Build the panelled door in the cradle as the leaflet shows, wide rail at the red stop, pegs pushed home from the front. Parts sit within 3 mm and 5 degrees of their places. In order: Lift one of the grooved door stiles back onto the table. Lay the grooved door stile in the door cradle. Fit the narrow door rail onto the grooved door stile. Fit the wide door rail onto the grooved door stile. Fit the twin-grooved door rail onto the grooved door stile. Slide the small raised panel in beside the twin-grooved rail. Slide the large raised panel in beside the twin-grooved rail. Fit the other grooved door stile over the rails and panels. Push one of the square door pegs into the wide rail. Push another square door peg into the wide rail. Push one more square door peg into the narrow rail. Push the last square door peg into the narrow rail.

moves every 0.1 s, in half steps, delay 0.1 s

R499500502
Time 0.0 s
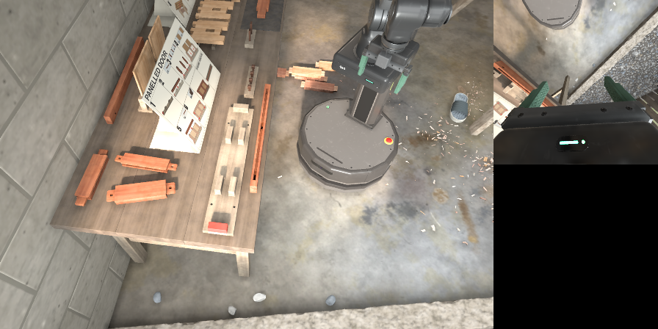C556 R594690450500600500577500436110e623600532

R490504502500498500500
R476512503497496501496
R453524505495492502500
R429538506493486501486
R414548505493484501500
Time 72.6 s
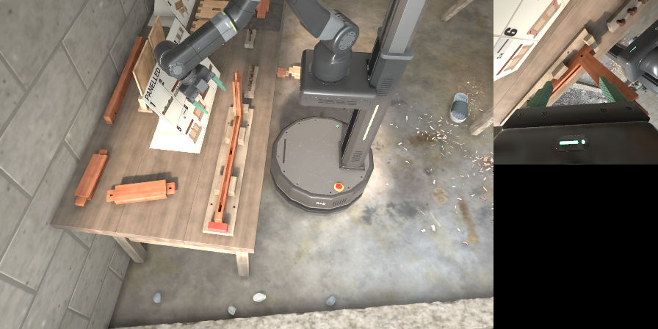C556 R468727466552585503562459566092e516626495

R494514486514522503500
R496510491511516501500
R498506495506510501500
hold
hold
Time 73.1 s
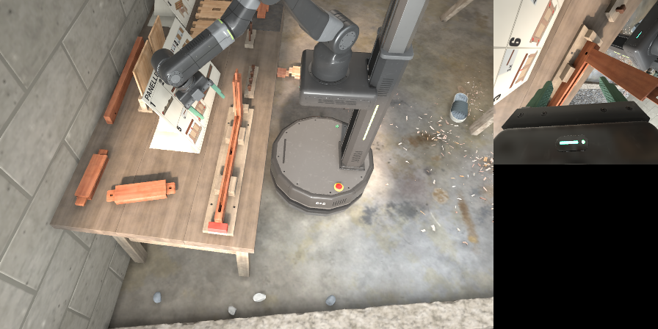C556 R466730462552585505572454551092e514630491

R503500504500500500500
hold
R504498502
R504488502e476520481
R504470502e476502481
R503456504e478490482
R503448504e480486483
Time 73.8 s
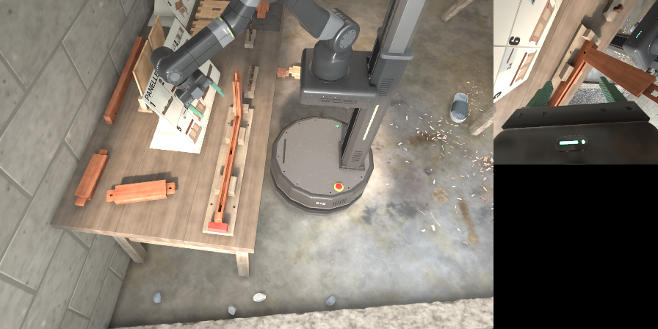C556 R466727462552585505572453551092e514627491

R504450502e478488482
R504454502e478490482
R504460502e476494481
R504464502e474496480
R504468502e473496479
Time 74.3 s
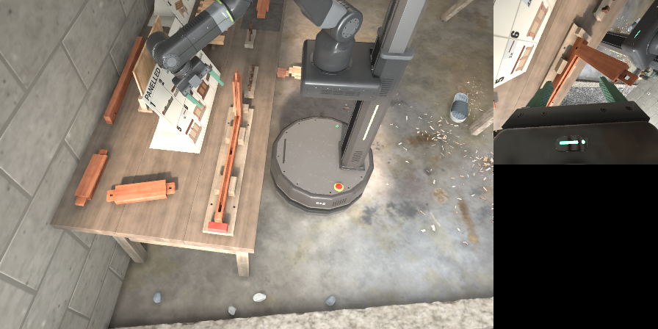C556 R466714463552585505572453551092e515615492

R504480502e471504478
hold
R503500504
hold
hold
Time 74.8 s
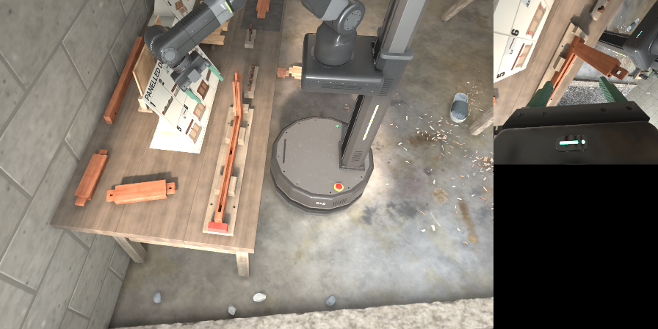C556 R466710463552585505572453551092e514610491

hold
B502502500
B507508500
B516518500
B525528501
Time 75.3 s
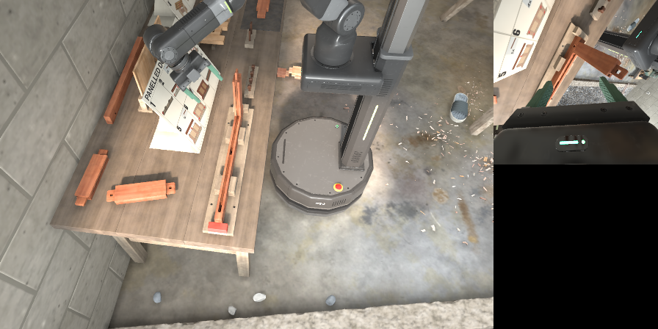C556 R465709462552586505572454551092e513610490

B533536501
B537541501
B540545500
B542548500
B542547501
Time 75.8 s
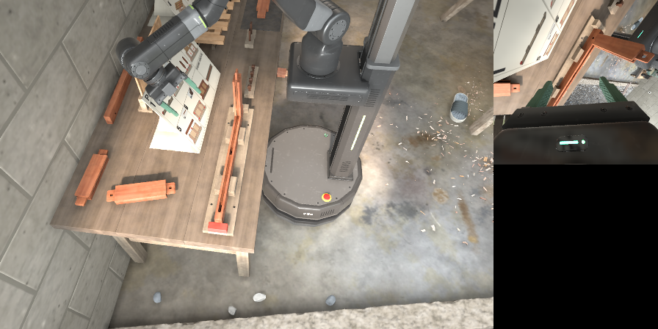C556 R446709444552586505572454552092e491613471

B539543501
B533537501
B526530500
B519521500
B510511500
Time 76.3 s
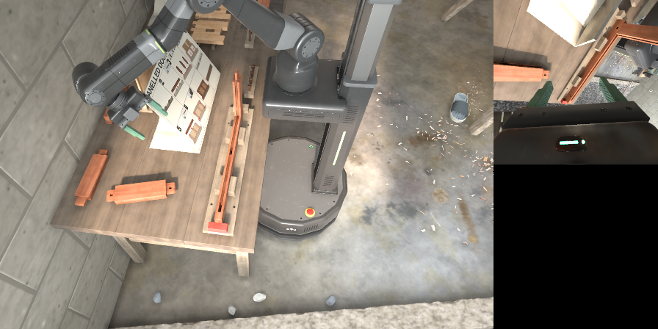C556 R424710424552585505572453552092e470613451

hold
hold
hold
hold
hold
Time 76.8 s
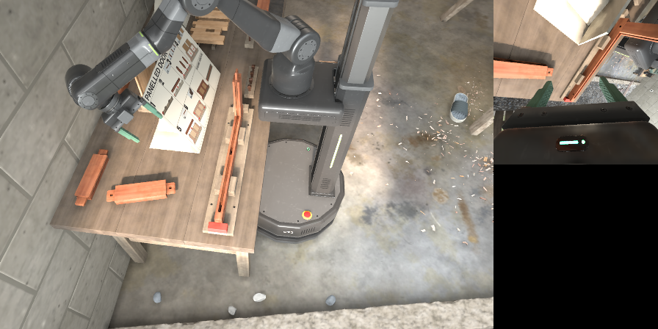C556 R422709422552586505572454552092e467613449

R502498501
hold
hold
R500502500503504499500
R499506497506510501500
R497514492512518502500
